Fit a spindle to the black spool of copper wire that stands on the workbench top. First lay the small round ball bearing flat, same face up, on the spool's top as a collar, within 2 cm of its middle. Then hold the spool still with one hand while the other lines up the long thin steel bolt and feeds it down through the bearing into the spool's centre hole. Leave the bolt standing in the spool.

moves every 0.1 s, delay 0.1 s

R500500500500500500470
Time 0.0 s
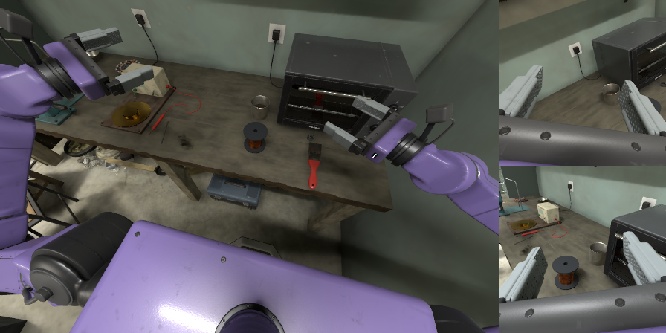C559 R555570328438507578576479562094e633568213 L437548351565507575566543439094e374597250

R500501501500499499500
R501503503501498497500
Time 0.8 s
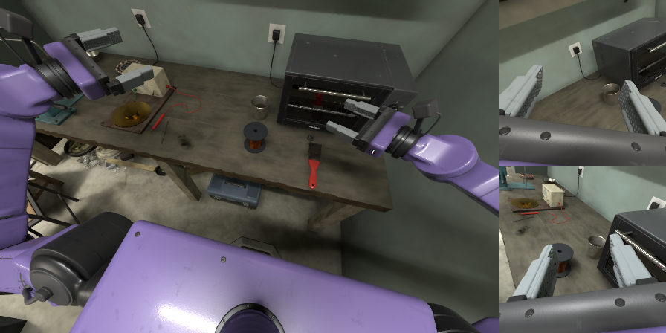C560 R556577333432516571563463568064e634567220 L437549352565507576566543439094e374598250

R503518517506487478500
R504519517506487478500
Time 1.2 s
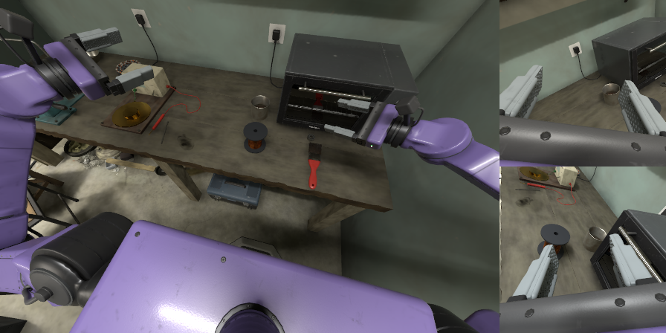C559 R557581337428528563543446573064e633563226 L437548351565507575566543439094e374597250

R505520518505488478500
R505520518505488478500
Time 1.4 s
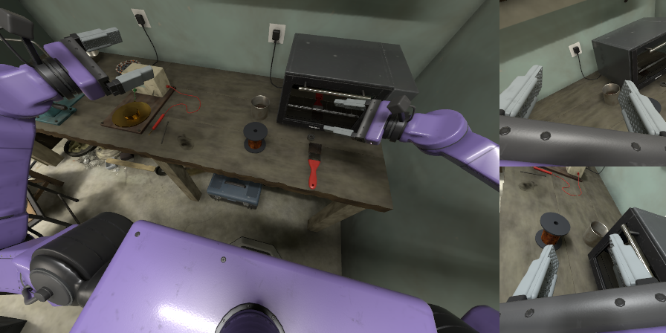C559 R558584340427535559531440574064e633561230 L437548351565507575566543439094e374597250

R505520518506488478500
R505520518506487478500e491486527
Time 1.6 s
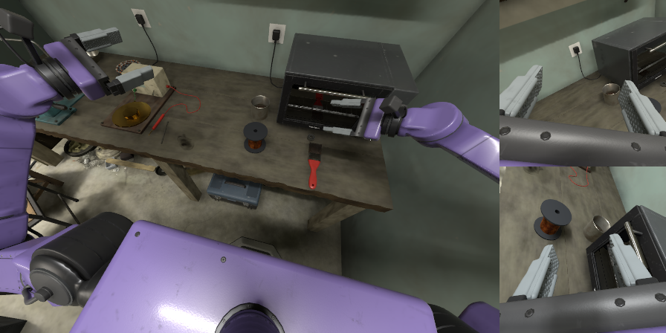C559 R559587343428542555519435573064e632560235 L437548351565507575566543439094e374597250

R506520518506487478500
R506519518505488478500
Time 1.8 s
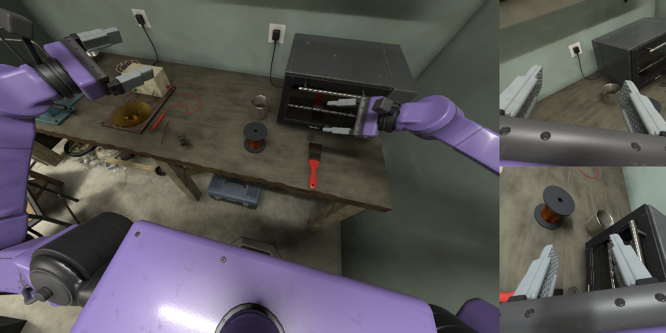C559 R559591346430549552506431572064e631558239 L437548351565507575566543439094e374597250

R507519518505488477500
R507519518505488477500
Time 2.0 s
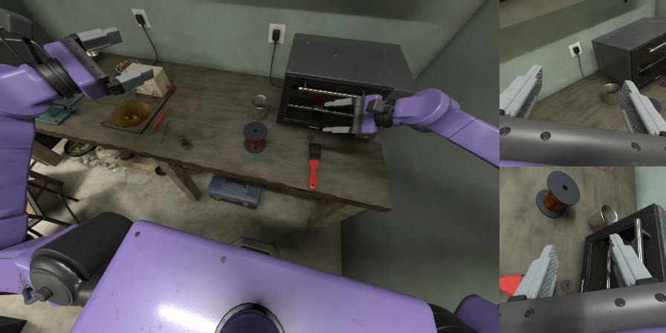C559 R560594349432555549492429570064e629556243 L437548351565507575566543439094e374597250

R507519519506488478500
R507519519506488478500
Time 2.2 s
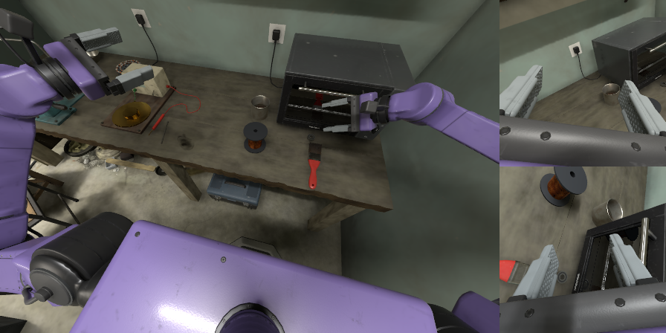C559 R561597352436562546479429567064e627554247 L437548351565507575566543439094e374597250

R507520518505487478500
R506521517505487478500
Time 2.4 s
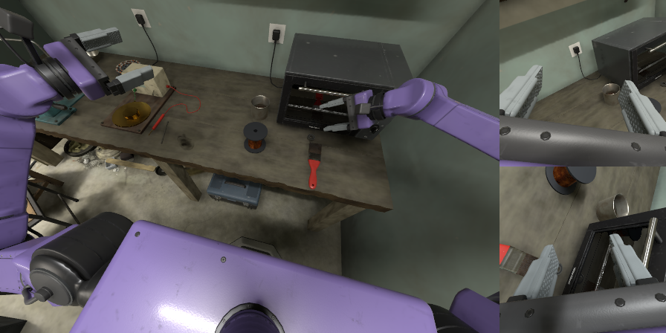C559 R562600354441568544467430563064e625552251 L437548351565507575566543439094e374597250

R506522516505487478500
R506523514506488478500
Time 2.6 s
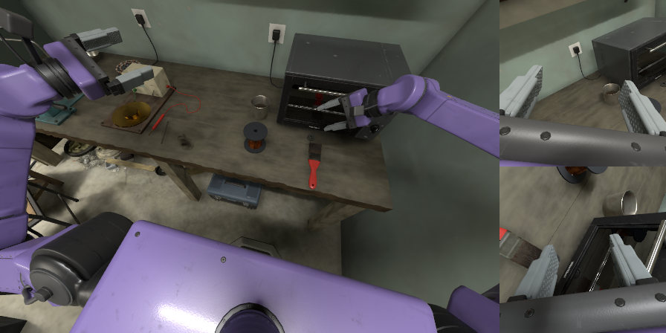C559 R563603357446573542454433558064e622551255 L437548351565507575566543439094e374597250

R506524513506488478500
R506524512506488478500
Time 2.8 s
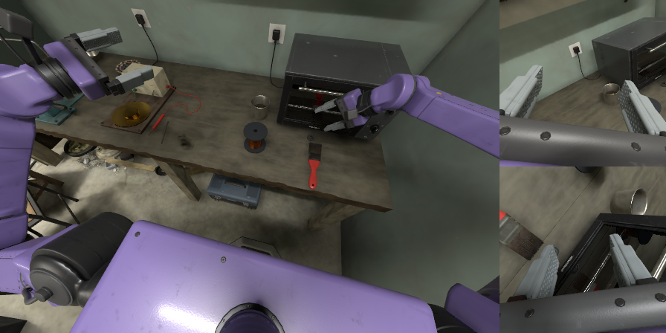C559 R564607359452578540443438553064e620550259 L437548351565507575566543439094e374597250

R506524512505488478500
R506524512505488478500
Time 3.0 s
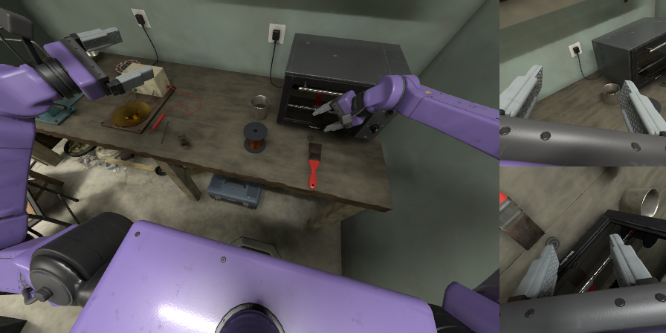C559 R565611361459582540432443547064e618549262 L437548351565507575566543439094e374597250

R506524512505487477500
R507524512506487477500
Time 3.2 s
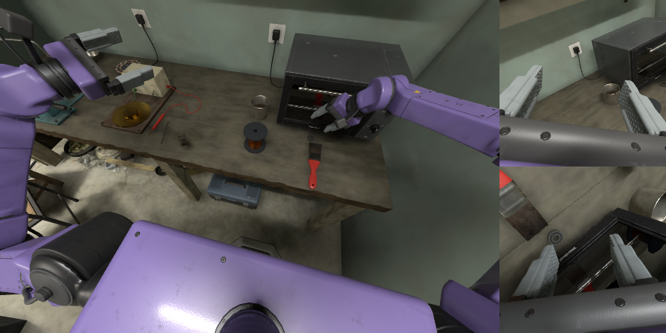C559 R566614363466585540423451541064e615548265 L437548351565507575566543439094e374597250

R507523512506487478500
R507523512506488478500e480492516
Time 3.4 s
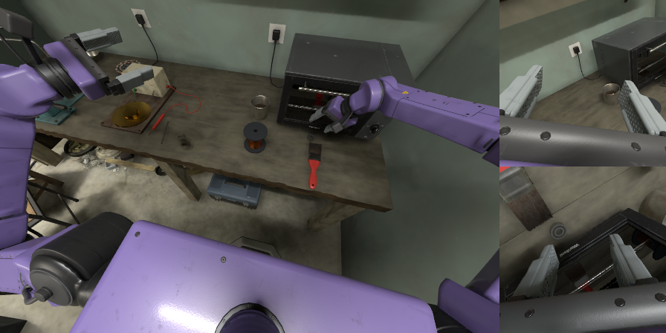C559 R567618365474588540415460533064e612547267 L437548351565507575566543439094e374597250

R507523512506488478500
R506523513506488478500
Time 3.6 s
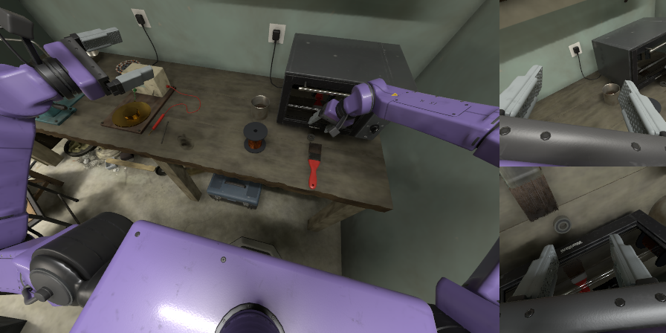C559 R568622367482589541409469526064e610547270 L437548351565507575566543439094e374597250

R506522513505488478500
R506521512505488479500
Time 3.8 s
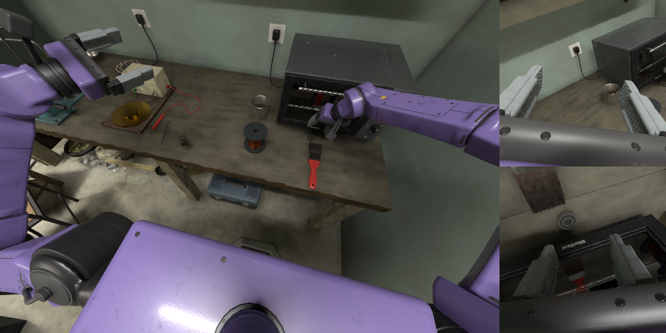C559 R569625369489590543404479519064e606546273 L437548351565507575566543439094e374597250

R505518510504490482500
R504514508504492486500
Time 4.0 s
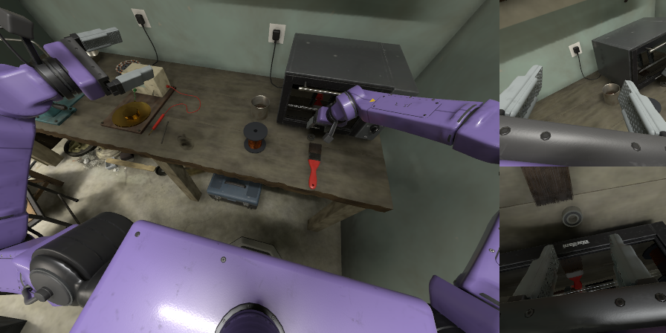C559 R570629371497589545401490513064e603545275 L437548351565507575566543439094e374597250

R502508505503495491500
R501504503
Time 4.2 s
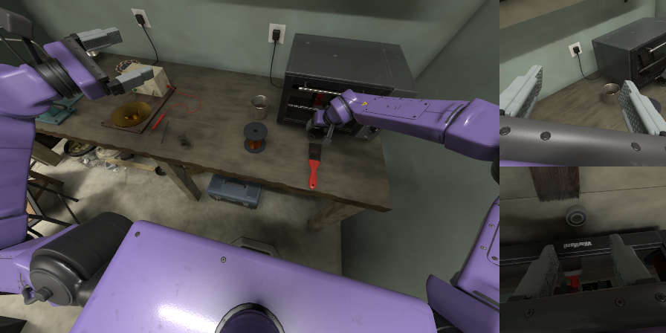C559 R571631372501589546400497508064e600545277 L437548351565507575566543439094e374597250

hold
hold
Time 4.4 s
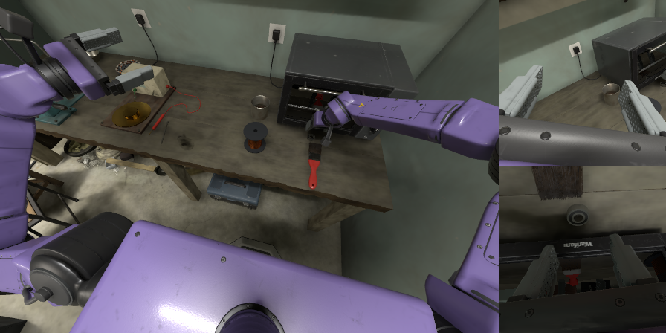C559 R571632372503588547400500507064e599545278 L437548351566507575566543438094e374597250

hold
R501507502
R501515503
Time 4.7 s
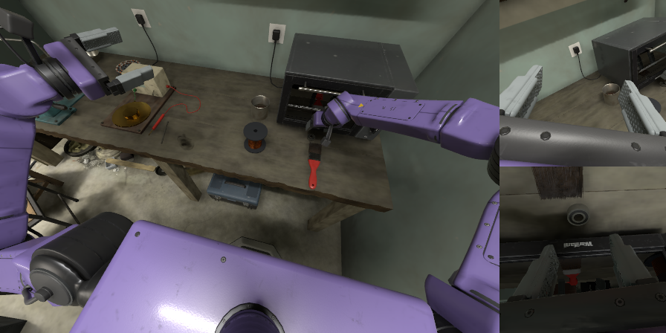C559 R571632373503588547400500507064e599545278 L437548351566507575566543438094e374597250

R502527506
R502535508
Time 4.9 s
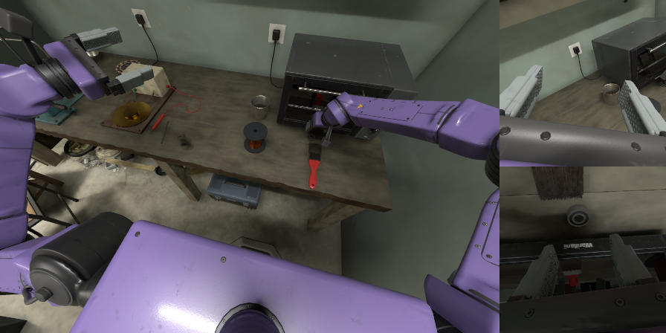C560 R571634374503588547400500506064e599547280 L437549352565507576566543439094e374598250

R502536509
R501532508
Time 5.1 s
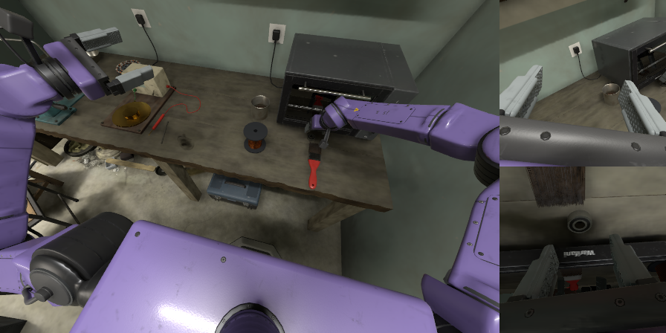C560 R571639376503588547400500506064e598550282 L437549352565507576566543439094e374598250

R501524506
R501517504
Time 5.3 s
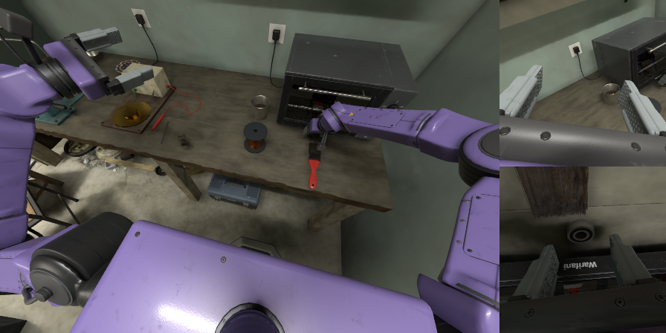C559 R572644376503588547400500507064e597553282 L437548351565507575566543439094e374597250

hold
hold
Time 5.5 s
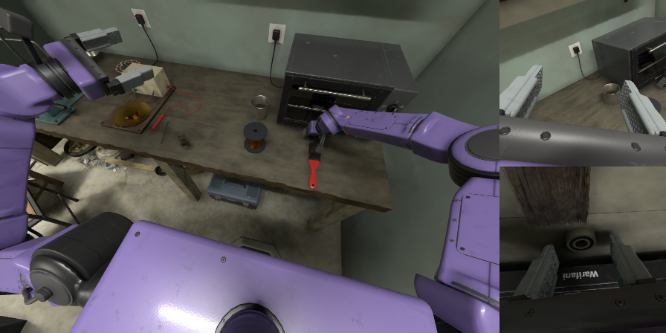C559 R572647376503588547400500507064e596555283 L437548351565507575566543439094e374597250

hold
hold
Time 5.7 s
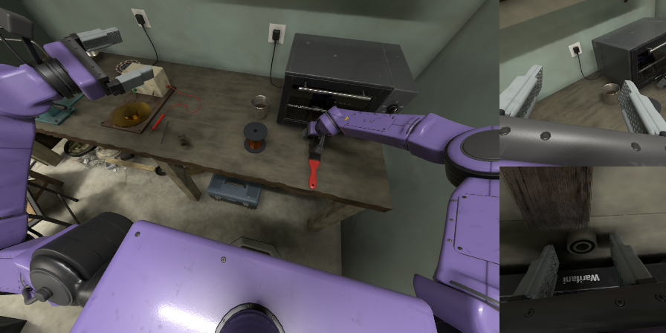C559 R572648377503588547400500507064e596556283 L437548351566507575566543438094e374597250

hold
R500500500500500500460 L500500500500500500460
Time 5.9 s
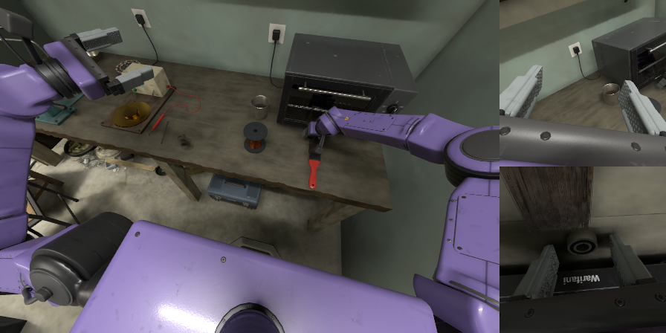C559 R572648377503588547400500507064e596556284 L437548351566507575566543438094e374597250

R500500500500500500460 L500500500500500500460
R500500500500500500460 L500500500500500500460
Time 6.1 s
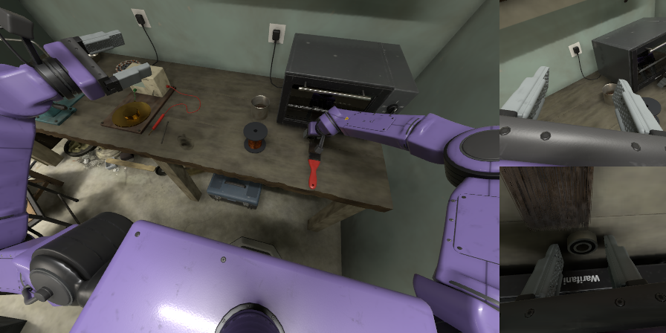C559 R572648377503588547400500507037e596556284 L437548351566507575566543438064e374597250

R500500500500500500490 L500500500500500500478
R500500500500500500490
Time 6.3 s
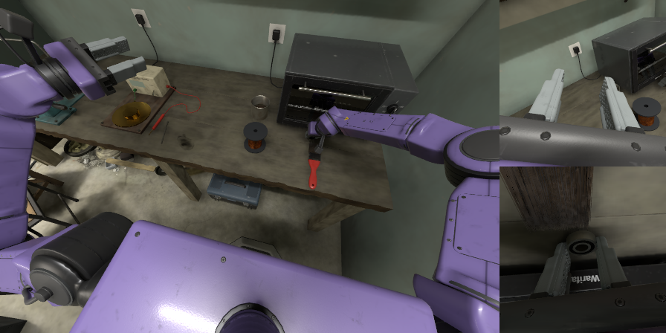C559 R572648377503588547400500507033e596556284 L437548351566507575566543438033e374597250

R500500500500500500490
R499497500 L499502501499499500500
R499492499 L497505503497498500500
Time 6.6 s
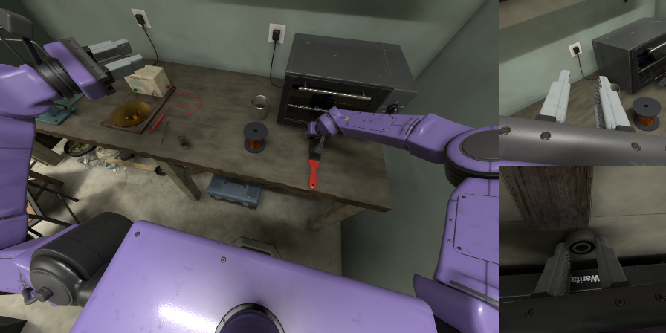C559 R572648377503588547400500507033e596556284 L437548351566507575566543438032e374597250

R494481499500499500500 L494513508493496501500
R487468498500498500500 L490522514488493502500
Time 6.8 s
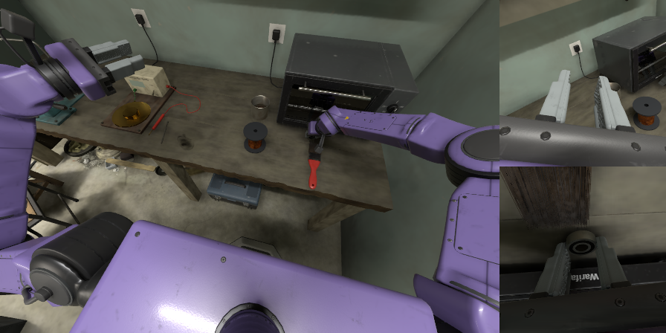C559 R572647377503588547400500507033e596556283 L436549352565508576567542438032e374597250

R476457497500495500500 L486530519484490502500
R464452495500493500500 L483536522481489502500
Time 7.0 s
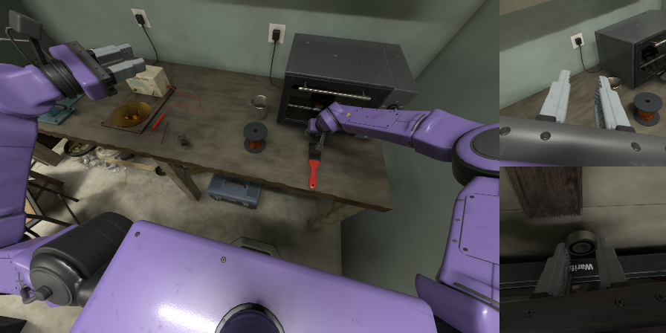C559 R570642376503588548400500506033e596553283 L435553354562514577568539438032e373595250

R453452493499491500500 L481539524480487503500
R444457492499490500500 L481540524479487503500
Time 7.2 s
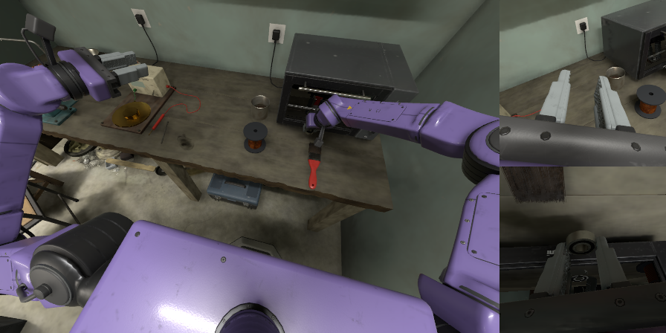C559 R564634376501588548400500502033e596549282 L432558358557522579572533439032e373593250

R437463491500488500500e478478502 L480541524478487503500
R433468491500487500500 L481541524478487503500
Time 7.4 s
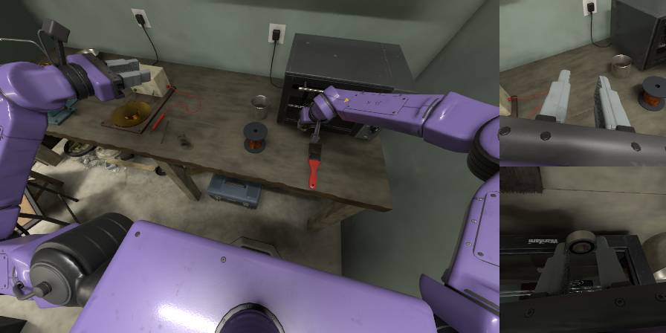C560 R555629376498588547400500496033e594547283 L429566362551532580576528441032e372591252

R431473491500487500500 L480541524478486503500
R431479490500487500500 L480541523478486503500
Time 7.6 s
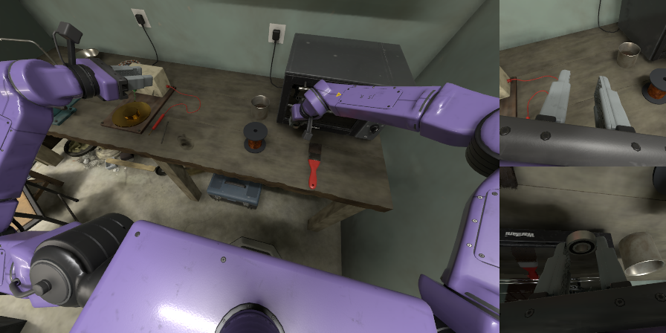C559 R545623373495588547401500489033e590542282 L426571365545542578579522443032e371587253

R432486490500487500500 L481540523478486503500
R434494490500487500500 L481541522478487503500
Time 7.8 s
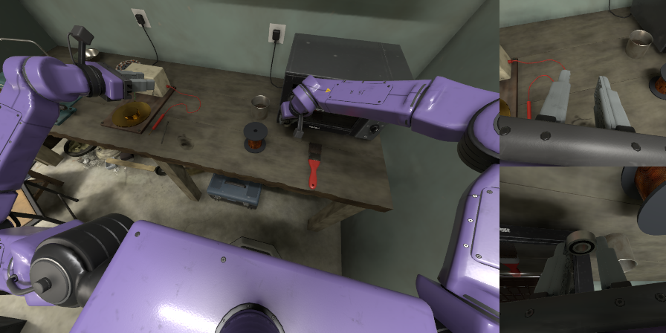C559 R534619372492588547402500483033e586540283 L423577369539552576583516446032e370583257

R437500491500488500500 L481540522479487503500
R439504491500489500500 L481540522479487503500
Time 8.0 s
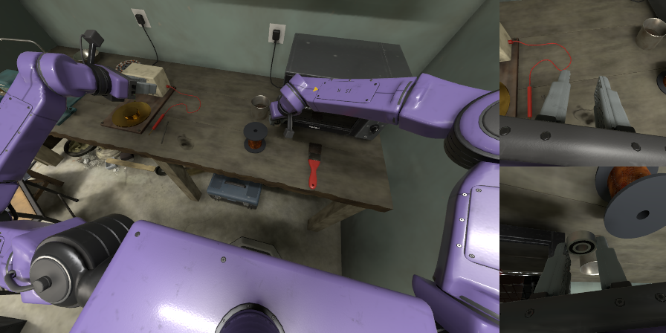C560 R524620371489588546403501475033e582541286 L420585373533561572586511451032e371581261

R447504492500490501500 L481540521479486504500
R459504493500492501500 L481540521478486504500
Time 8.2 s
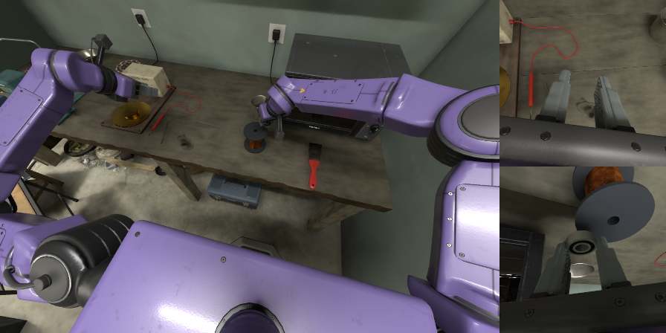C559 R515619369487588545405501470033e577541286 L417590376527570566589507455032e370577265

R473502496 L481539520478487503500
L482539520478487503500
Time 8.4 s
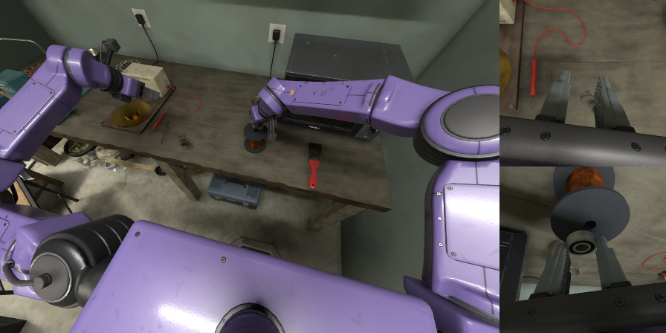C559 R508620368484588544406500466033e573542287 L414596379521578559592504461032e372574270

L483539519479487503500
L483540518479487503500
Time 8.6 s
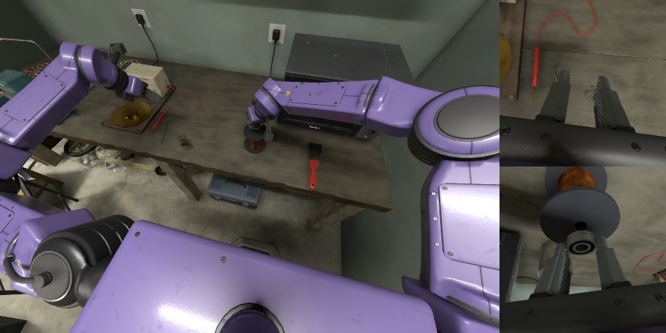C559 R506620368483588544406500465033e572543288 L411602383517584551595501467032e373570275

R499500500 L484540517479487503500
L484541516479487504500
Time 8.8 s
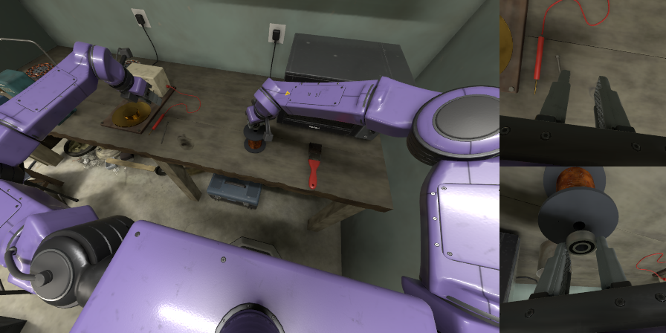C559 R506620368483588544406500465033e571543288 L409609385512590542597499474032e375567281

L485541515479487504500
L485540515479487504500
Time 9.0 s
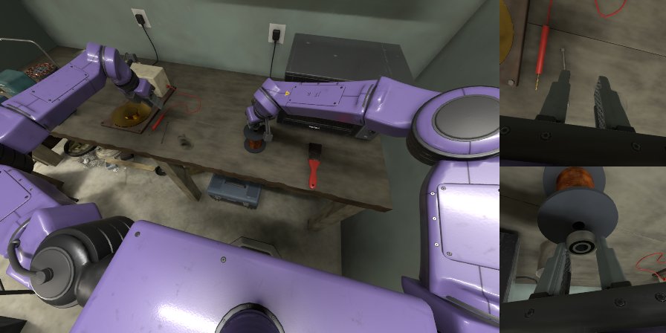C559 R506620368483588544406500465033e571543288 L406615388508595532598498481032e379565288

L485539515479487503500
L486537515480487503500
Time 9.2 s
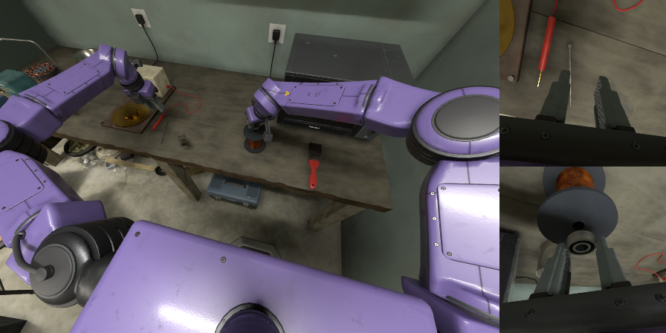C559 R506620368483588544406500465033e571543288 L404622390504598521599498488032e384563295

L488532513483489503500
L491524510487491502500
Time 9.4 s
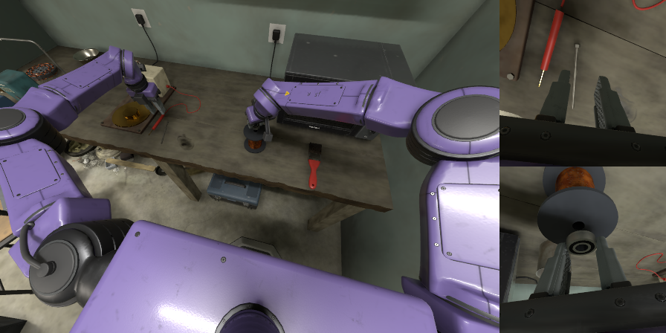C559 R506620368483588544406500465033e571543288 L402628393502600510600499495032e390562303

L494516506492494501500
L497508503496497501500
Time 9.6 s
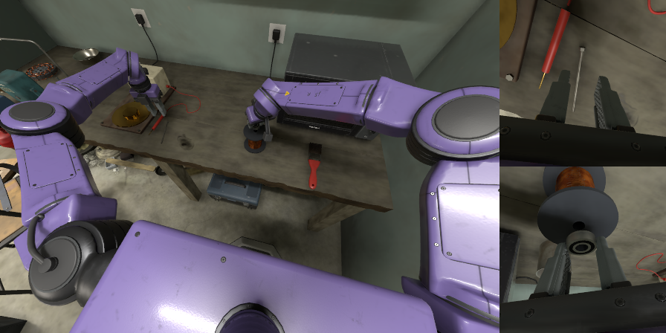C559 R506620368483588544406500465033e571543288 L400631394501600502600499500032e397564309

R500499499
hold
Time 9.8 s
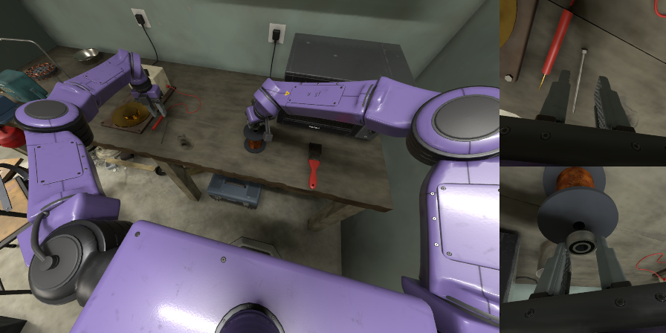C559 R506620368483588544406500465033e571543288 L400633395500600500600500502032e400565311

hold
hold
R500502500 L500506500
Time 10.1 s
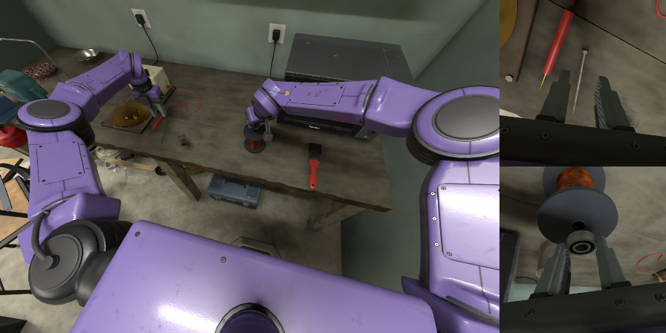C559 R506620368483588544406500465033e571543288 L400633395500600500600500502032e401565312

R501505500 L500513500
R501509500 L499524501500499500500
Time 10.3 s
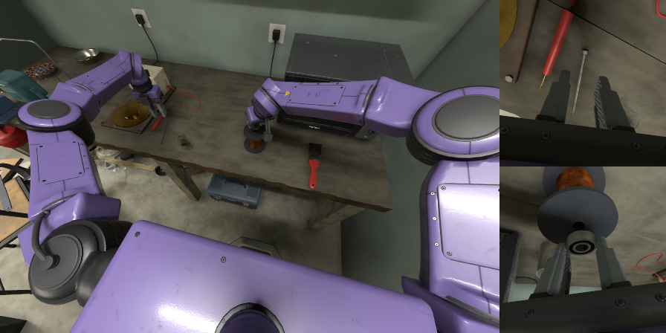C559 R506620368483588544406500465033e571543288 L400634395500600500600500502032e401565312

R501512500 L499533501
R501512500 L499536501
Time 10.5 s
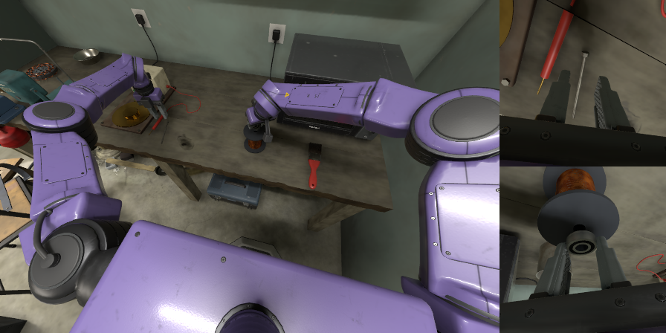C560 R506623369483588544407500464033e571545290 L399639395500600500600500503032e401568313

R501511500e497502501 L499534501500499500500
R501508500 L500526501
